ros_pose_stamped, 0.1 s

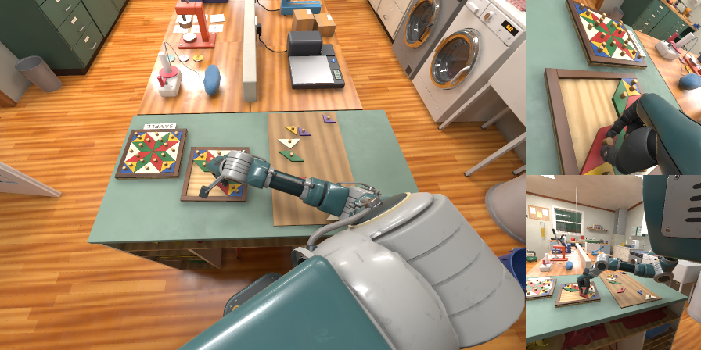R 482 -99 36, 0 -1 -100, 98 21 -1, 4, tips 15 32 125, 16 58 126, 7 44 68, -10 41 60, -21 40 55. Base. Head -32 60. Camera 109 -38 695, 42 -26 -87, -52 -85 0
pose: {position: {x: 0.4817, y: -0.0987, z: 0.0363}, orientation: {x: -0.628, y: -0.778, z: 0.004, w: 0.000}}
gripper: {position: 0.0037}
thumb: {thumb_x: 0.0153, thumb_y: 0.0323, thumb_z: 0.1246}
index: {index_x: 0.0161, index_y: 0.0583, index_z: 0.1262}
middle: {middle_x: 0.0066, middle_y: 0.0438, middle_z: 0.0682}
ring: {ring_x: -0.0100, ring_y: 0.0412, ring_z: 0.0604}
little: {little_x: -0.0212, little_y: 0.0403, little_z: 0.0546}
base: {forward: 0.0000, left: 0.0000, turn_left: 0.000}
head: {pan: -0.551, tilt: 1.052}

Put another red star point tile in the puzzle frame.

pose: {position: {x: 0.4823, y: -0.0983, z: 0.0388}, orientation: {x: -0.628, y: -0.778, z: 0.004, w: 0.000}}
gripper: {position: 0.0073}
thumb: {thumb_x: 0.0153, thumb_y: 0.0293, thumb_z: 0.1246}
index: {index_x: 0.0161, index_y: 0.0613, index_z: 0.1262}
middle: {middle_x: 0.0066, middle_y: 0.0437, middle_z: 0.0689}
ring: {ring_x: -0.0102, ring_y: 0.0414, ring_z: 0.0610}
little: {little_x: -0.0208, little_y: 0.0403, little_z: 0.0545}
base: {forward: 0.0001, left: 0.0001, turn_left: 0.000}
